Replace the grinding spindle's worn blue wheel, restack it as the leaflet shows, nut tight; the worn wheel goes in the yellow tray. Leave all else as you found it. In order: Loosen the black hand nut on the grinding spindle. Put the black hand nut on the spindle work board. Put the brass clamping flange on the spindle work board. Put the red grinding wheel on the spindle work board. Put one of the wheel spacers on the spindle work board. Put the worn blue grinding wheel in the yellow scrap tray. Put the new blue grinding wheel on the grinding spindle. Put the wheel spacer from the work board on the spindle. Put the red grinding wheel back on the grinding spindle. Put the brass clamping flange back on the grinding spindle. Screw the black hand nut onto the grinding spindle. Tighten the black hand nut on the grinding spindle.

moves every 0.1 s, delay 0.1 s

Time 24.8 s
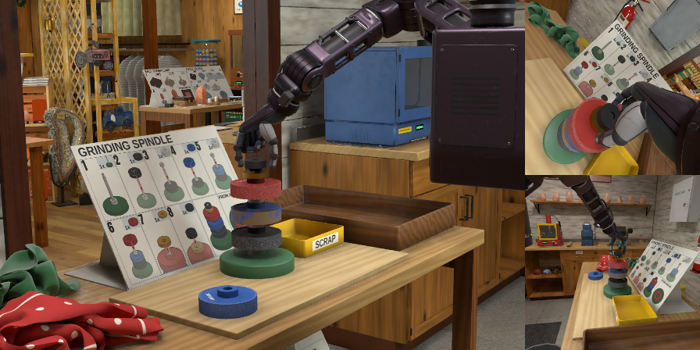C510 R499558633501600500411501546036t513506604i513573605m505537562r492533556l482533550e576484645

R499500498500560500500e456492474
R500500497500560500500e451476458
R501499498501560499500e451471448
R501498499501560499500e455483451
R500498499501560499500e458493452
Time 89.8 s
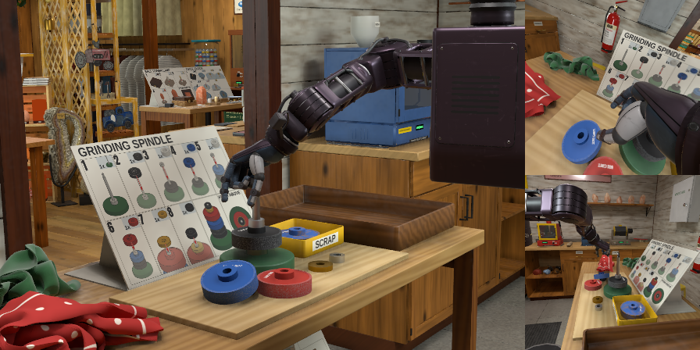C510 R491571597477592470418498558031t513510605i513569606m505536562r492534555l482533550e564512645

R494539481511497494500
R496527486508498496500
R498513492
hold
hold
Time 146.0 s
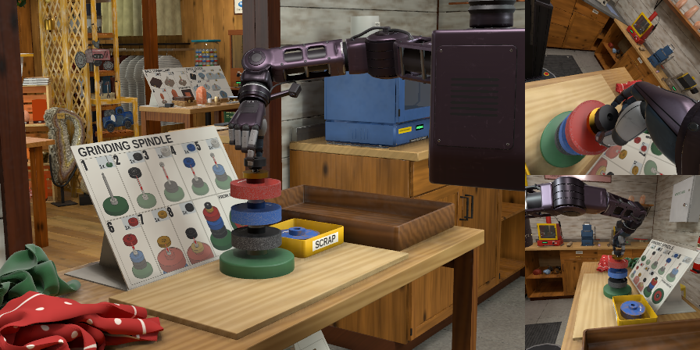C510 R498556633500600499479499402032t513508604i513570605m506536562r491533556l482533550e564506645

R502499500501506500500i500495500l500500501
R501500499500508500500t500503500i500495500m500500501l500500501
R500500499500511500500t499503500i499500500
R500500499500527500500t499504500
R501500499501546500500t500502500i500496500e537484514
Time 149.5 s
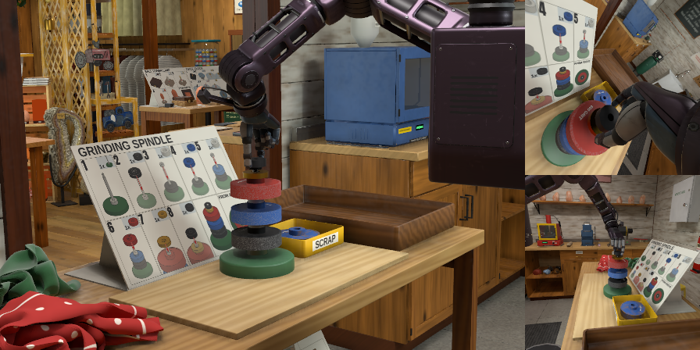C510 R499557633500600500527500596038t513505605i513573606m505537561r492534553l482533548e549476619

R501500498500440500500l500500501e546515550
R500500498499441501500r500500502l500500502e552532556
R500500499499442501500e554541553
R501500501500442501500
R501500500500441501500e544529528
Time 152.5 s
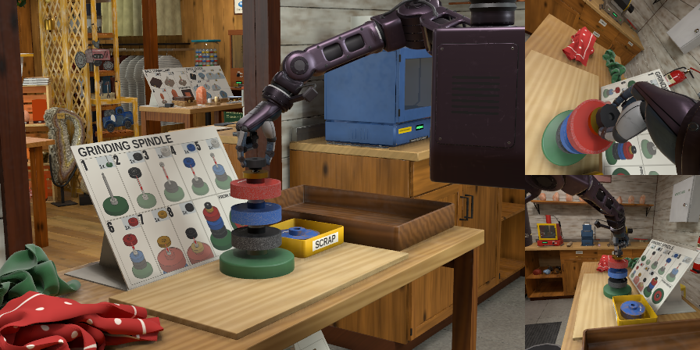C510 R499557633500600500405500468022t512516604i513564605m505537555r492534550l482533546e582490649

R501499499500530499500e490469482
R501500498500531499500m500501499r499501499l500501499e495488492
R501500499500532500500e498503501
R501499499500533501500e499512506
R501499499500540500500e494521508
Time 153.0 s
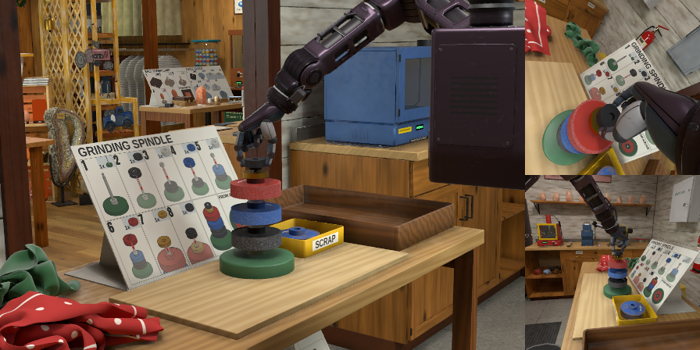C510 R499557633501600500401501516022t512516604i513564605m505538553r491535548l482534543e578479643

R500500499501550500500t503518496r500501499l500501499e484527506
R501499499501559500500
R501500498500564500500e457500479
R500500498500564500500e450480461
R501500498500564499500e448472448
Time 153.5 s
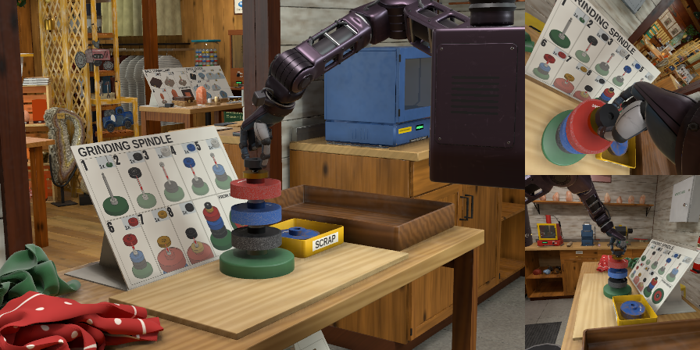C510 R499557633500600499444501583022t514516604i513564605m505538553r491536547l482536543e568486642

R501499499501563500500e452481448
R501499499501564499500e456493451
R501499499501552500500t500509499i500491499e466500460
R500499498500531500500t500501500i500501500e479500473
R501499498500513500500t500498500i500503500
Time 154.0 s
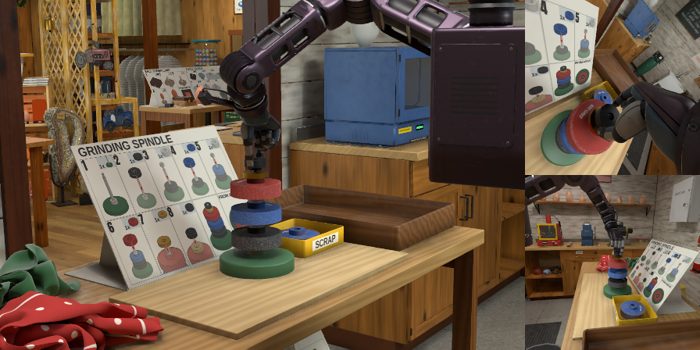C510 R499557633500600500541500591023t514515605i513563605m505538553r491536547l482536543e547479619

R501499499t501496500i501504500
Rt500491500i500509500m500499502r500500501l500499501
Rt500491500i500507500m500500505r500497503l501498503
Rt499494500i499504500m500500505r500499505l501498505
R501499498500496501500t499498500m500500505r500499503l500500503
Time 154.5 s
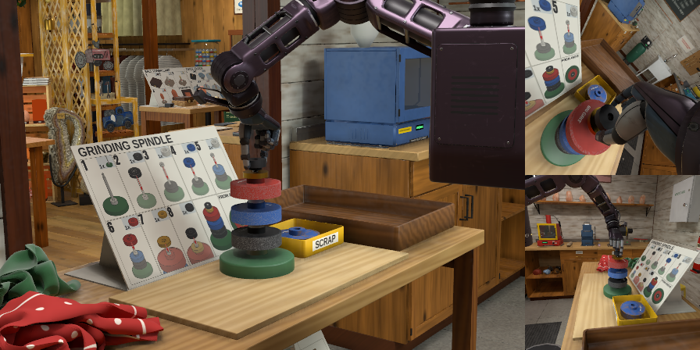C510 R499557633500600500551500586035t514507605i513573606m505537555r492535548l482534544e545479616

R501499498500478500500t499500500m500499504r500500502l500500502
R501499499500458500500m500499503r500500502l500500501e523489520
R501499499500444500500m500500502l500500501e533492533
R501500499500441501500r500500502l500500501e540500542
R501500498500441501500r500500502l500500501e545513549
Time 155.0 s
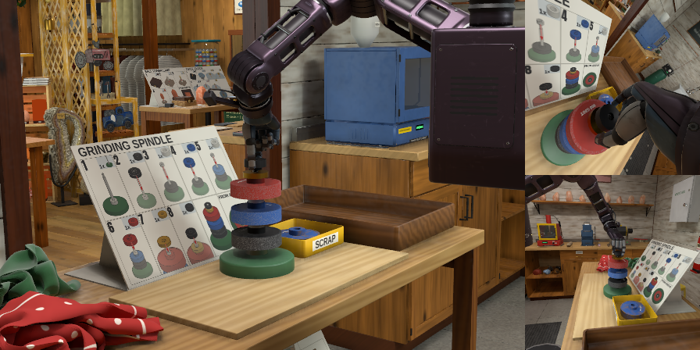C510 R499557633501600500509500600037t512505605i513573606m505536561r492534553l482534548e552476623

R500500498500441500500l500500501e551530555
R500499499500441500500e554541553
R500499500500441501500r500500501
R501500500500441501500e546530530
R501500499500442500500l501500501
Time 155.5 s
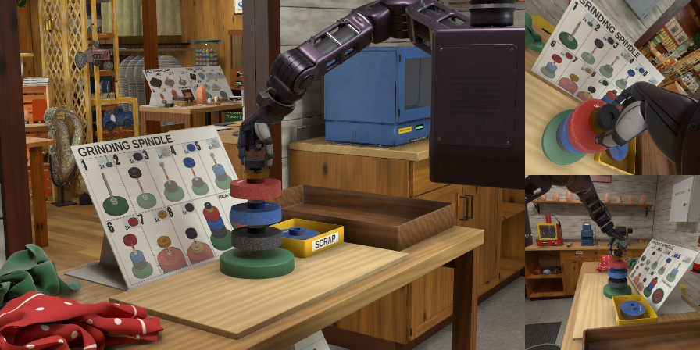C510 R499557633501600500423501564037t512505605i513573606m505537562r492534555l482534549e574487645

R500500499499447500500
R499499500499453501500
R498499500499456501500l500499500
R499500500499456501500
R500500499500455500500l500499500
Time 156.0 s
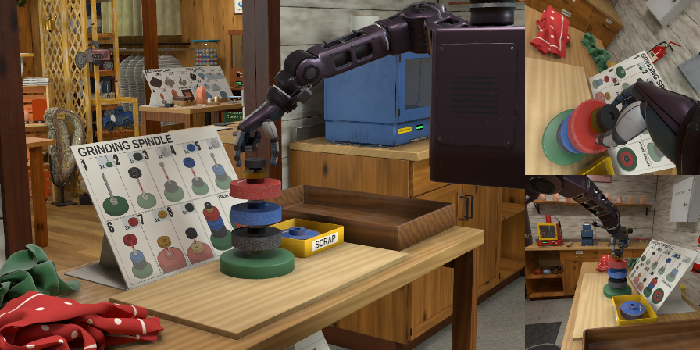C510 R499557633501600500401501485037t512505605i513573606m505537562r492534556l482533550e584495651

R500500499500451500500e484528500
R500499498500446500500
R499499497499445501500e464517489
R499500497500448501500
R500500498500455500500t500504500i500495500e460497481
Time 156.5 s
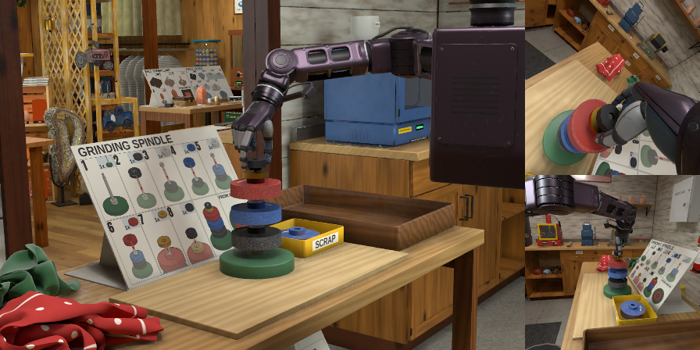C510 R499557633500600500443500418037t512505605i513573606m505537562r492534556l482533550e575507650

R500499498501472500500t500510500i500489500
R500498499501490500500t500510500i500489500
R501500499501502500500t500509500i500495500
R502500500500506500500t500501499i500497499
R501500499500508500500t501507499i501489498m500500499r500500498l500500499
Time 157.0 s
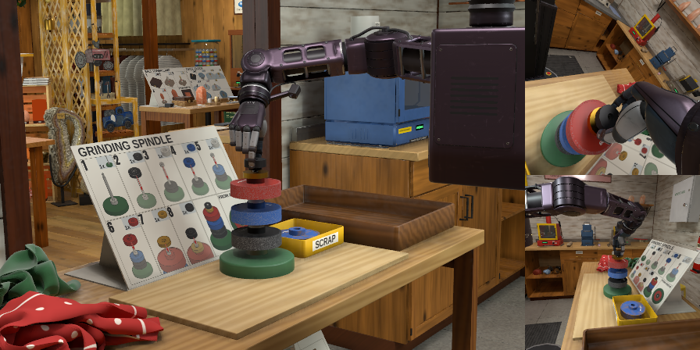C510 R498557633500600500478499402026t512512605i512565606m505537562r492534556l482533550e565507645

R500500498501512500500t501512498i502482496m500500497l501500498e510495505
R500499499501529499500t501510498i502485497r500500497
R501499500501548500500t502512498i502485497m500500497l501500498e538482514
R501499501500559500500t502515498i502485497m500500497r500500498l500500498
R502499500500559501500i501483496r500500498l500500498e531466504
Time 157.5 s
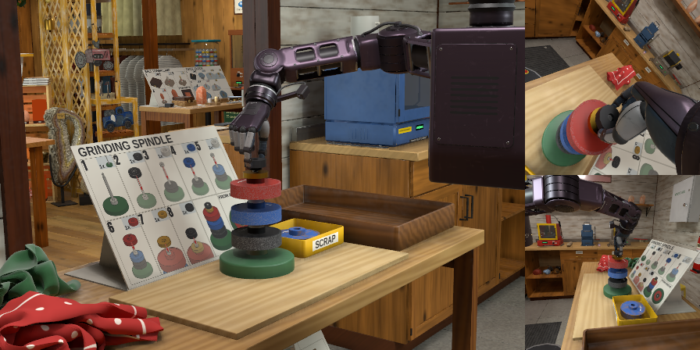C510 R498557633501600501445501417024t512513604i513563605m505537559r492534553l483533548e574503649

R501499499500550501500m500500497r500500498l500500498
R501499499500540501500i501482496r500500498e505457489
R501499499500533501500
R502499499500530500500t502514497m500500498r500500498l500501498e489457478
R502499499500530500500e490471483
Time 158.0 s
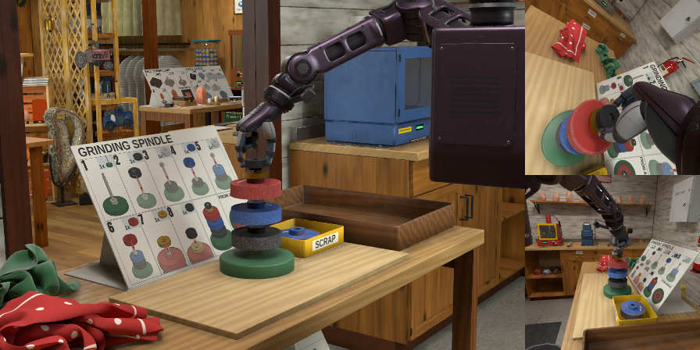C510 R498557633500600500402500478023t512514605i512563605m505537555r492533550l482533545e580486647

R502500499500531500500e495488492
R502500499500532500500e498504501
R502499499500533500500m500501499r500501499l500501499e499513506
R501499499501540500500e493522508
R501499499501551500500e482527505
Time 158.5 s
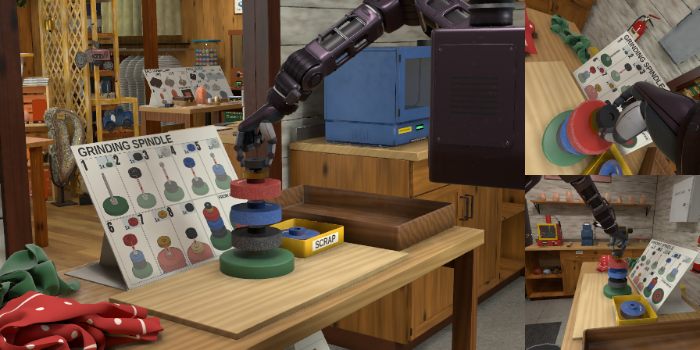C510 R498558633500600499404501528023t512515604i512564605m505537553r492534548l482534543e578481644

R502499498501560500500
R501500498500563500500r499501499e457497477
R501500497501563499500e449477459
R501499497501564499500e446471446
R501499498501564499500e452482448
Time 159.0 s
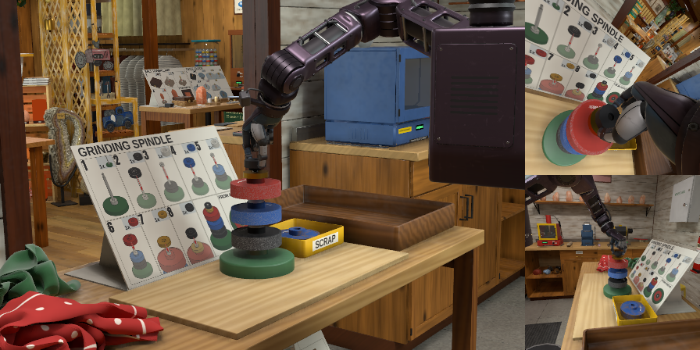C510 R499558634500600499465501593024t513514604i513563605m505538553r491535547l482535543e563484637

R501499498501564499500i502484496r500501500e456493450
R501499498500550500500t500507499i501492499e467499461
R500498497500530500500t500501500i500501500r500499500
R500498498500512500500t501498500i500503500r500499500e492500488
R501499498t501496500i500504500
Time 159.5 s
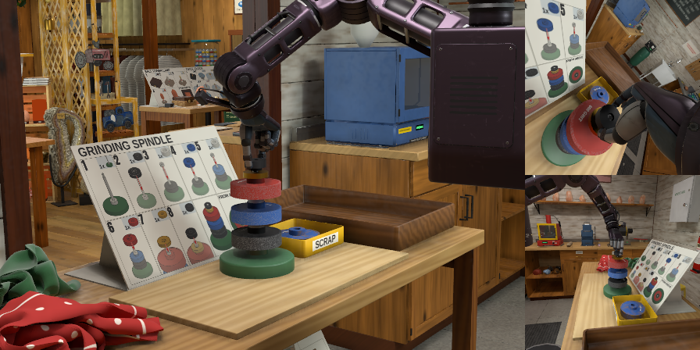C510 R499558633500600500548501587025t512514604i513564605m505538553r491535547l482535543e546479617

Rt501491500i500509500m500499503r500500502l500500501
Rt500493500i500507500m500499506r500499503l500499504
Rt500496500m500498506r500499506l500499503
R500499499501495500500t499499500m500500505l501499505
R501500499500476500500m500500504
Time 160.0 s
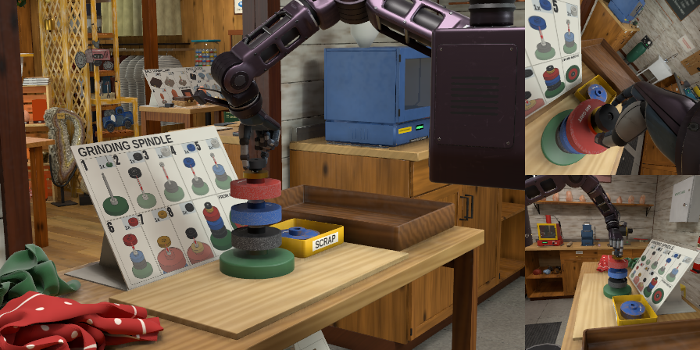C510 R499557633500600500551500586037t513505604i513572605m505536558r491534551l482534545e545479616

R501499499500456500500r500500502l501499503e525489523
R502499499500444500500m500500502r500500502e535492535
R501499499500441501500l500500501e540501543
R500500499500441501500e546515550
R500500498499441500500e552532556
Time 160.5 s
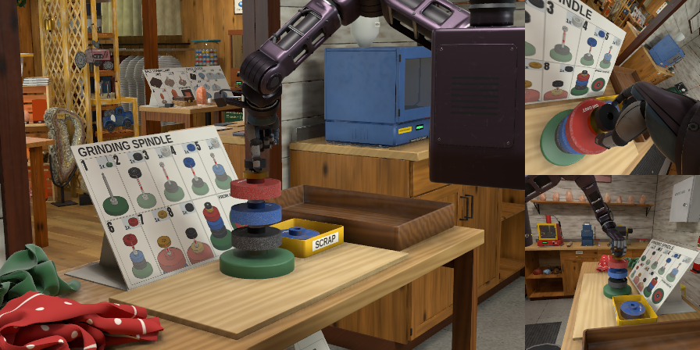C510 R499558633501600500488500599037t512505604i513573605m505536562r492533555l482533549e556476627

R500500499500442500500e554541552
R501499500500442501500
R501499500500441501500e544529528
R500499498500442500500
R500500499500446500500
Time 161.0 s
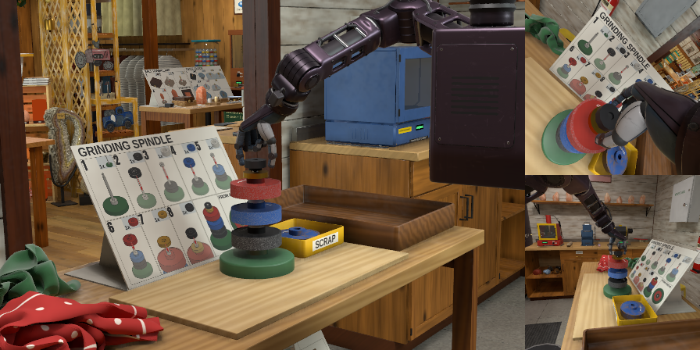C510 R499557633501600500411501546037t512505604i513573605m505536562r491533555l482533550e578490648

R499500500499452501500e514521509
R498499500499453501500e508532509
R499500500499452501500
R500500500499450500500
R500500499499446500500
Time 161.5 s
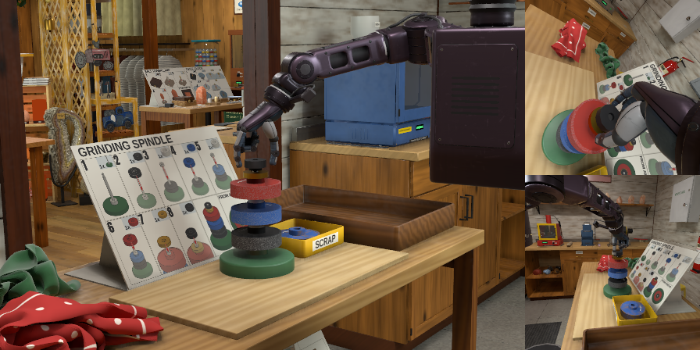C510 R499557633501600501406501466037t512505604i513573605m505536562r491533555l482533550e584502652

R500500498500445500500
R499500497500451501500e465512488
R500500497500458501500
R500499497500463500500t500504500i500496500e466490483
R501499498500476500500t500512500i500488500e476484487
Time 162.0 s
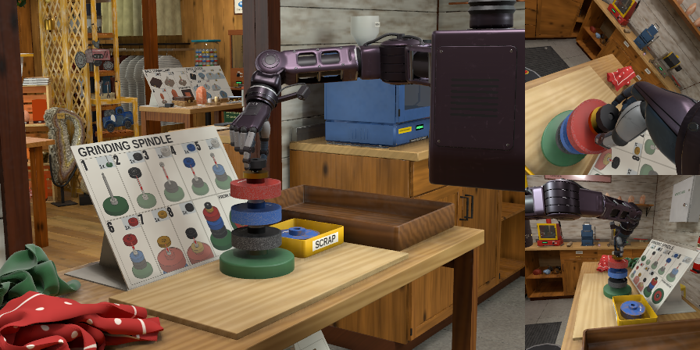C510 R498558633500600500460499408037t512505604i513573605m505536562r491533555l482533550e571510648

R500498499501491500500t500508500i500492500
R501500499501502500500t500505500i500495500
R501499500501505500500t501510499i501491499m500500498r500500498l500500498
R501500499501507500500t502517497i502484497m500500497
R500500499500510500500i502483496r500500497l501500498
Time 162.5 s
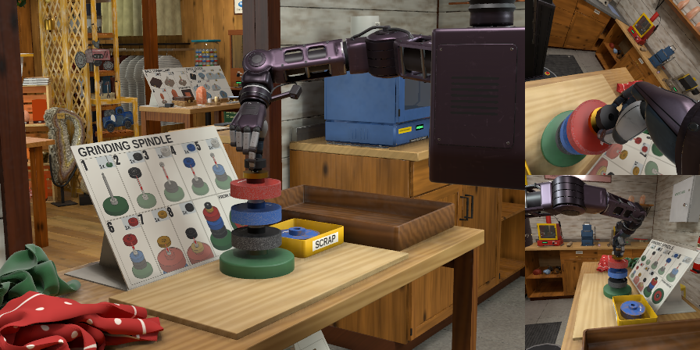C510 R499557633500600500477499403026t512513604i513565605m505537562r491533555l482533549e566506646

R500500499500526500500t502516497i501482496m500500497l501501498
R500499499500545500500t502513498i500487498r500500498e535486514
R501499499501557500500t501514498i500486498m500500497r500500498l500500498
R501500500500560500500t501516497i501484497r500500498l500500498e533466505
R501500499500552501500t501517497i502481496m500500497r500500498
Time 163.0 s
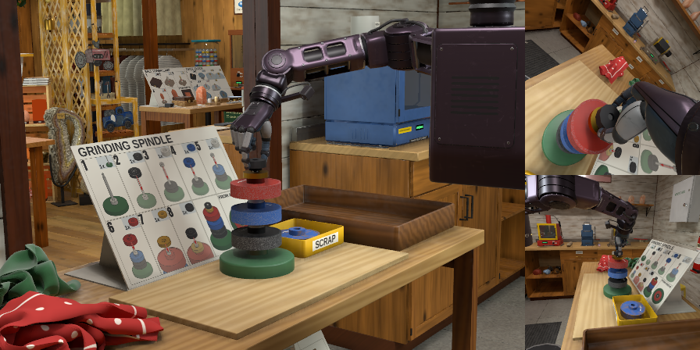C510 R499558633501600501432501427024t513514604i512565605m505537557r492533551l482534546e577501650

R500499499500542501500i502480496r500501498l500500498
R500499498500533501500m500500498r500501498l500501498
R500500499500530500500m500501498
R502500499500530500500e488466481
R502500499500531499500e492482489
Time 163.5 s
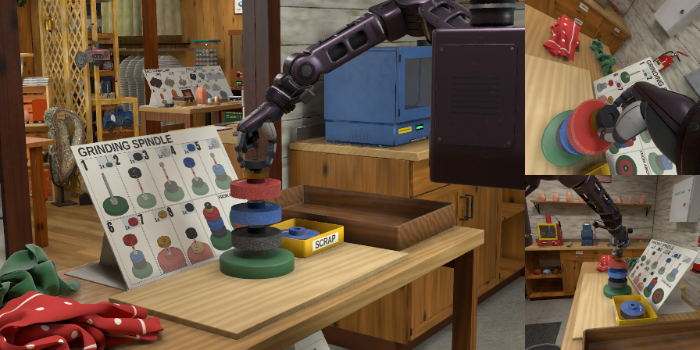C510 R498558633500600500401500486024t513514604i512564605m505537554r492534548l482534543e580483645

R501500499500532500500i503481496r500501499e498502500
R501500499500533500500e499513506
R501500499500538501500e495521508
R501500499500549500500e486527507
R501500499500558500500
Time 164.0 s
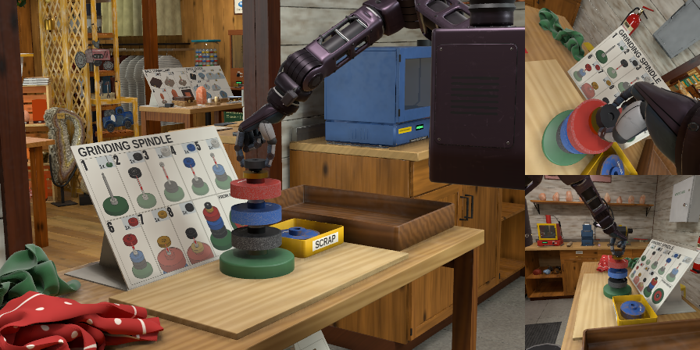C510 R499558633500600500407500538024t512515604i513565606m505538553r492535547l482535543e577482644

R501500498500564500500e458503481
R501500498500564499500e450482463
R501500498500564499500e448473450
R501499498501563499500e451480448
R501500499501564499500e455492450
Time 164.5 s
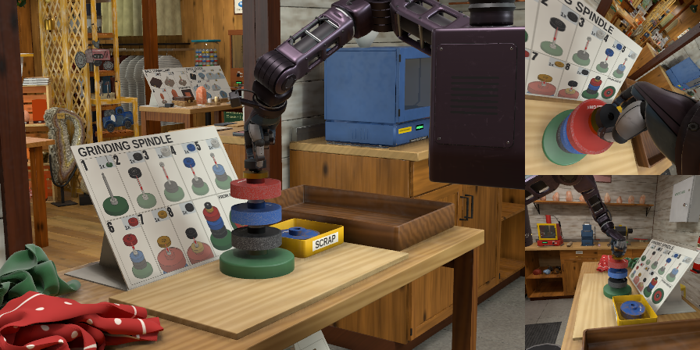C510 R499558633500600499480501598024t513514605i513564605m505538553r492535547l482535543e559481633

R501500498501553500500t500510498i501489498e465499459
R501499498500534500500t500501500i500499500e478500471
R501499498500515500500t500499500i500503500
Rt501497500i500504500
Rt501492500i500508500m500500502r500500501l500500501
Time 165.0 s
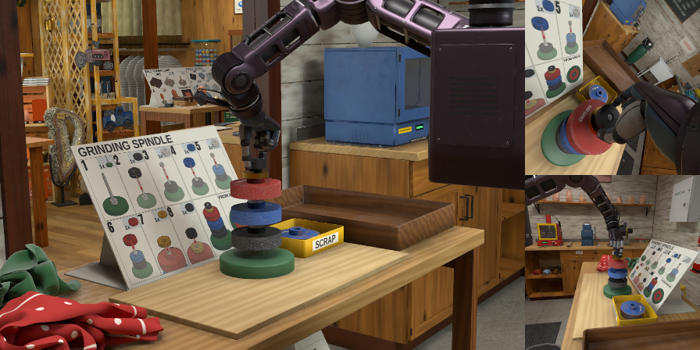C510 R499558633500600500550500586027t513512605i514566606m505538553r492535547l482535543e545479616

Rt500492500m500500505r500499503l500499503
Rt499495500i499504500m500498506
R500499498500498501500t499499500m500499506r500499505l500499504
R500499499500481500500m500500504
R501499499500460500500t500501500i500499500m500501503r500500504l500500502e521488519
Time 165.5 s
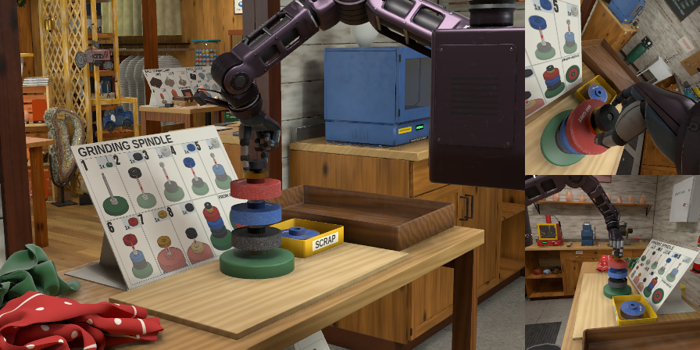C510 R499558633500600500550500586038t513505605i513573606m505536559r492534551l482534546e545479616

R502499499500445500500m500500502r500500502l500500501e532491532
R502499498500441501500r500500502l500500501e539498540
R501500498500440501500e545512548
R500500498500441500500l501499502e550529554
R500500499500441500500e555541555
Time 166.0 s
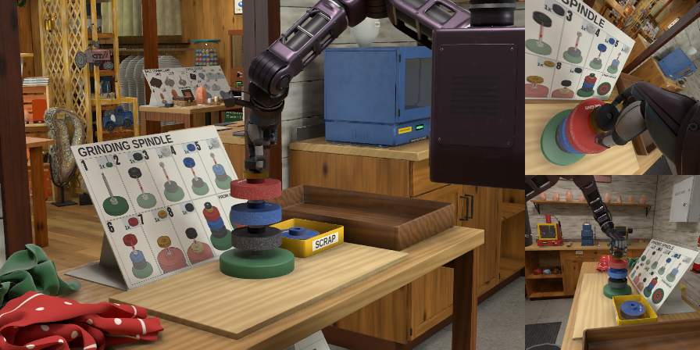C510 R499558633500600500472500596037t513506605i513573606m505536562r492534555l482533549e559477631

R500500500500441501500
R500499500499441501500e547530531
R500499499500441500500
R500500499500446500500
R500500500499451501500
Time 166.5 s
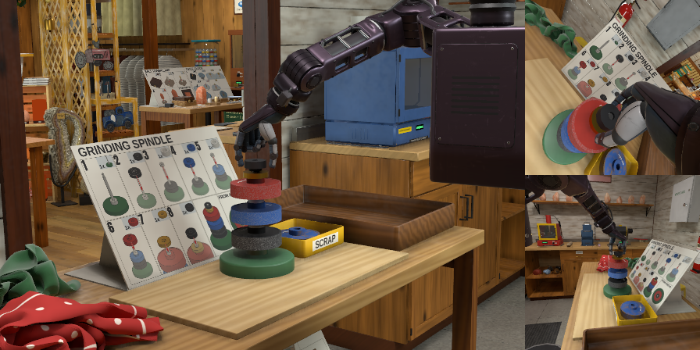C510 R499558633501600500405501532036t513506605i513573606m505536562r492534556l482532550e580492649

R499500500499455501500
R499499500499456501500
R499499499499455500500
R500500499500451500500e484527500
R499500499500446500500
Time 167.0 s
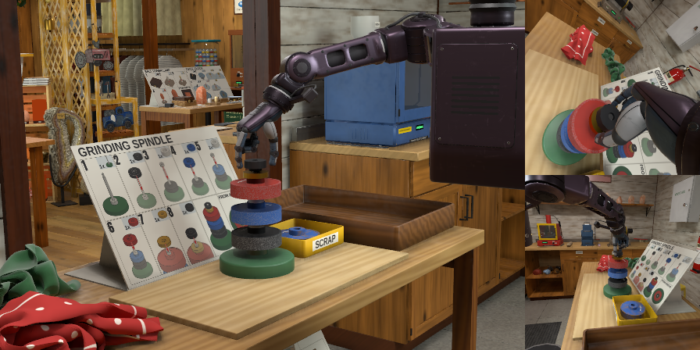C510 R499558633501600500410501457036t513506605i513573606m505536562r492534556l482532550e583501652

R499500498500443501500
R499500497499444500500e456510482
R500500497500455500500t500510500i500490500e460497481
Rt500511500i500489500
R501499499501494500500t500510500i500490500
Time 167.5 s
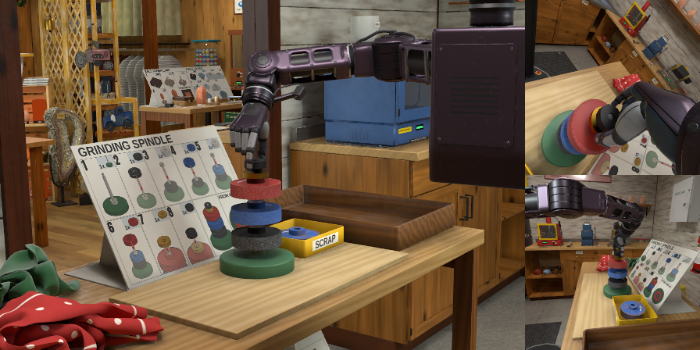C510 R498558633500600499473499404033t513508605i513570606m505536562r492534556l482532550e567508646

R502499500501503500500t500504499i500496499m500500499l500501499
R501499499500506500500t501510498i501491498m500500498r500500498l500500498
R500499499500509500500t502515497i502483496m500500497
R500499499501519500500t502515497i502483496m500500497r500500497l501500498e516494508
R501499499501537500500t502518497i502481496m500500497l501500498
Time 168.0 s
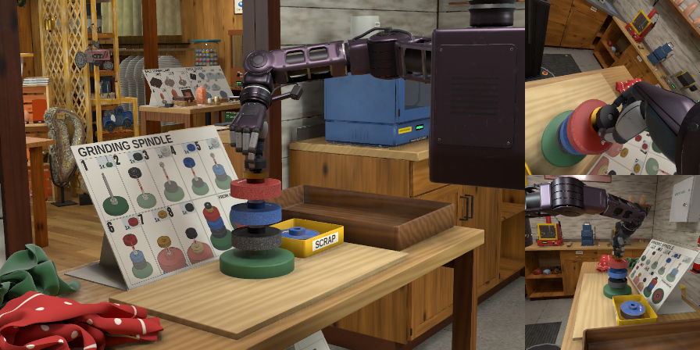C510 R498558633500600499473499404023t512515604i513563605m505536561r492534554l482533549e566507646

R501499499501553500500m500500497r500500498e540480514
R501499499500559500500r500500498l500500498e538469508
R501499499500556501500t502517496m500500497r500500498l500500498
R501499498499546501500
R500499498500537501500m500500498r500500498l500500498
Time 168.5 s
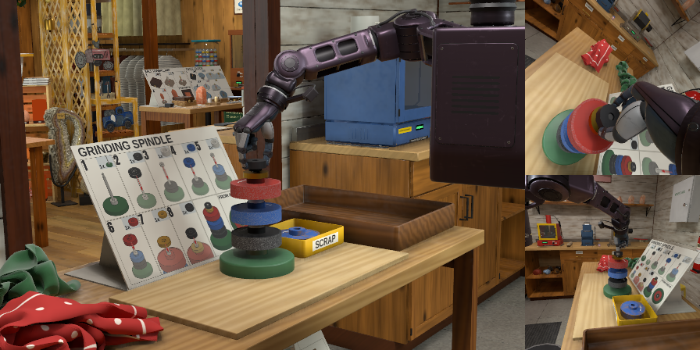C510 R498558633501600501414501449022t512516604i513564605m505537556r492534551l483533546e580496650

R500499498500531501500e491455480
R501499499500530500500i502481495m500501498r500501498l500501499e487459478
R502499499500530499500e491474484
R502500498500532499500e496495496
R501499499500533500500e500509505
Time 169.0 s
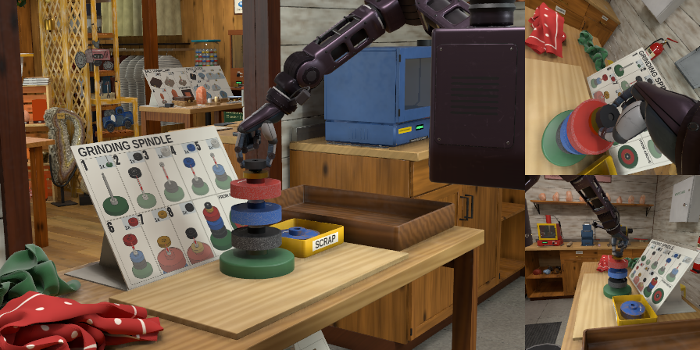C510 R498558633501600500400501501022t512516604i513563605m505537553r492534548l482533544e578479643

R501499499500535501500t504517497r499501499l500501499e497518508
R501499499500544500500e490525508
R501499498500555500500e477525501
R501499498500562500500e463511487
R501500497501564500500e452490470
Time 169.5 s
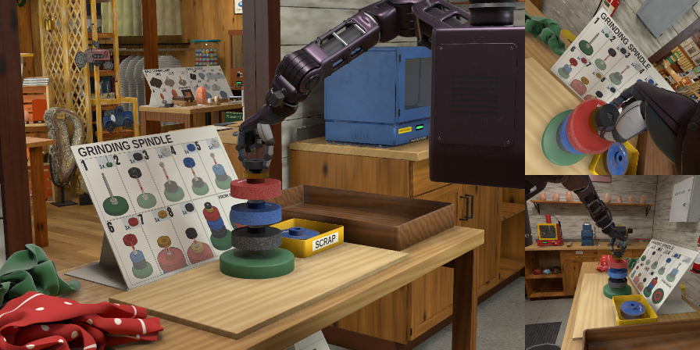C510 R499558634500600499421501562022t514516605i513563605m505538553r491535548l482535543e574486645

R501500497501564499500e447474454
R501499498501564499500e448474446
R501499498500564499500e454487450
R501499498500561499500t500513497i501486497r500501499e460496453
R500499498500542500500t500505499i500495499r500501500e472500466
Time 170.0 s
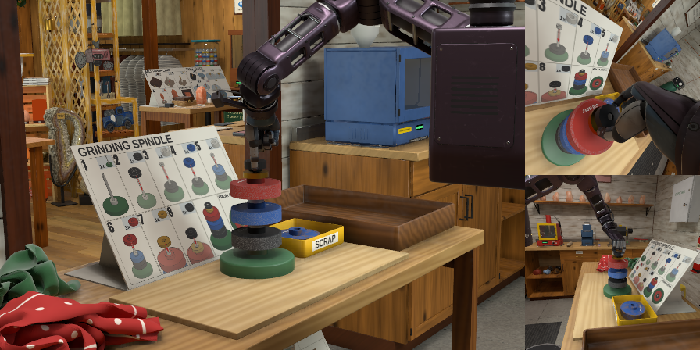C510 R499558633500600500514500599023t514515605i513563605m505537553r491535548l482535543e552479626

R500498498501522500500t500499500i500501500r500499500
R501498498501507500500t501497500i500503500r500499500
R501499498t501495500i500505500
R500500498500500500500t500491500i500510500m500499504r500500503l500500502
Rt499493500i500507500m500499506r500499503l500499503
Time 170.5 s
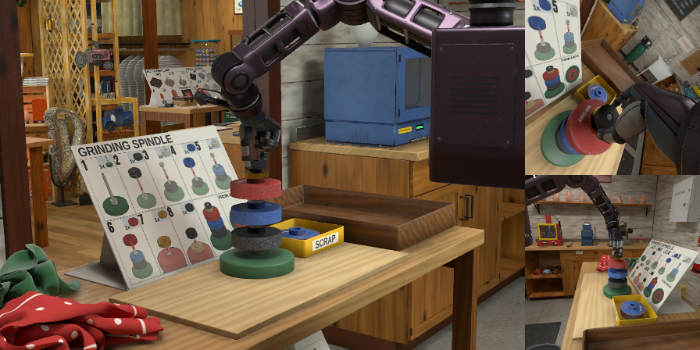C510 R499558633500600500551500586028t514512605i513566605m505537553r492535547l482535543e545479617

Rt499496500i500503500m500499507r500501504l500499505
Rm500500505r500499505
R501499499500488500500m500500503
R501499499500468500500m500500502l500500501
R502499499500450500500r500500502l500500501e529489527
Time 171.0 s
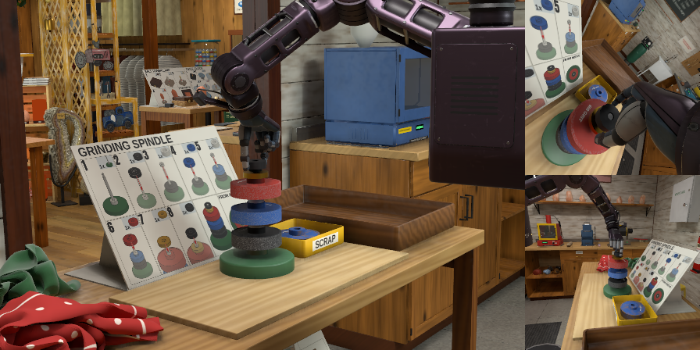C510 R498558633500600500548500588037t513505605i513573605m505536561r492534554l482534548e545479617

R502499499500442500500e536493535
R501499499500441500500e542507546
R500500498499441500500l501500501e548522552
R499500498499442501500e553538556
R500500500500442501500e553539547
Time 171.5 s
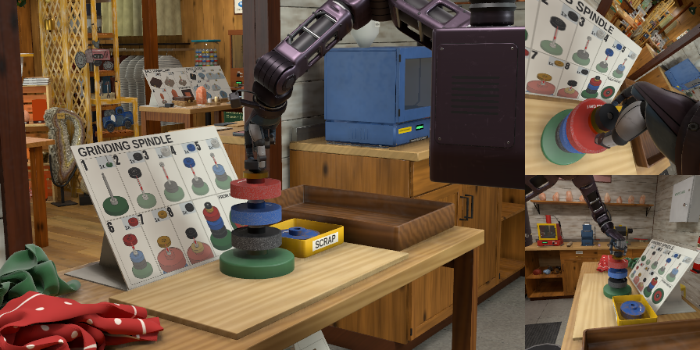C510 R499558633501600500461501592037t513505605i513573605m505536562r492534556l482533549e562479634

R501499500500441501500l500499500
R501499499500441501500e542525524
R500499499499443500500
R500500500499449500500
R499499500499454501500
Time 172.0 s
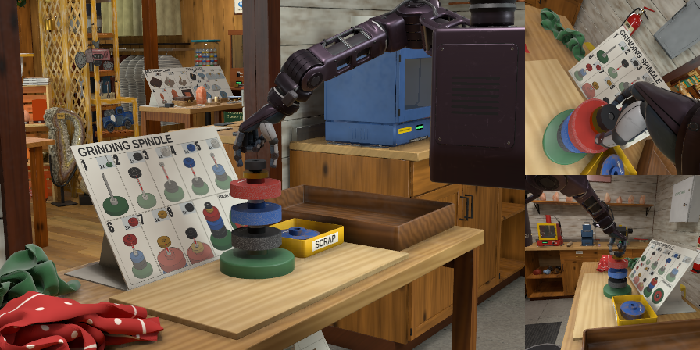C510 R499558633501600500402501522037t513505605i513573605m505536562r492534556l482533550e582493650

R499500500499456501500e502518505
R499499500500455501500
R499499499500453501500
R500500498500449500500
R500500498500444500500
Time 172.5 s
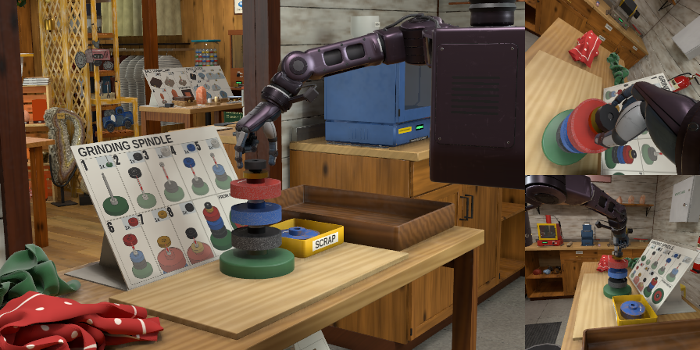C510 R499558634500600500414501449037t513505605i513573605m505536562r492534556l482533550e582502652

R499500498500444500500e459515485
R499500497500448500500t500504500i500495500e454502480
R500499498500467500500t500511500i500488500e469492484
R501498498500487500500t500511500
R502499500501501500500t500509500i500495500
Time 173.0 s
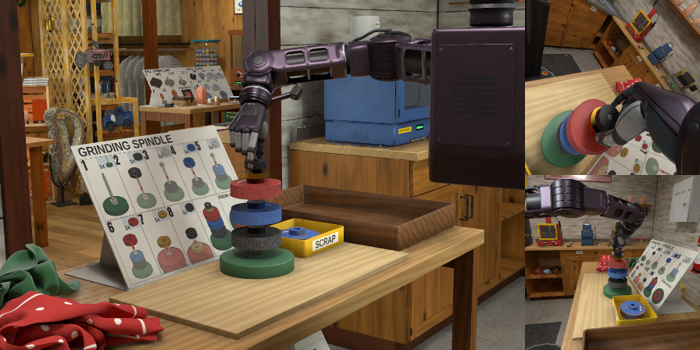C510 R498558633500600499478499403030t513509605i513568605m505536562r492534556l482533550e565507645

R502499500501505500500t500500499i500498500
R501500499501507500500t501507499i501490499m500500499r500500498l500500499
R500500498500511500500t501512498i502482496m500500497l501500498
R500500499501528500500t501515497i502481495r500500497
R501500500501546500500t501518496i502480495m500500497l501501498e536484514
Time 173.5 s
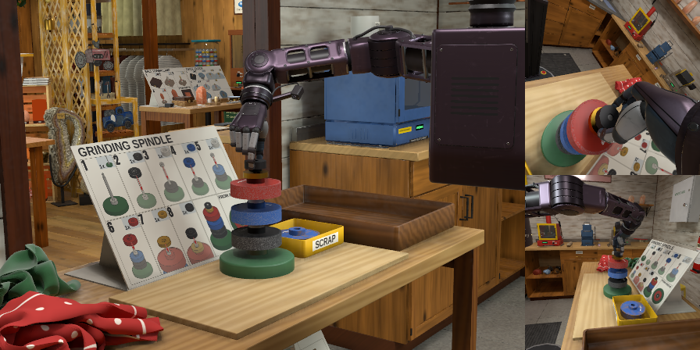C510 R498558633500600500471500404023t512514604i513563605m505536561r492534554l482533549e567506646

R501499501500557500500t502519496m500500497r500500498l501500498
R501499500500559500500t502518497r500500498l500500498
R501499500500552501500m500500497r500500498l500500498e520461497
R501499499500541501500
R501499499500533501500m500500497r500500498l500501498
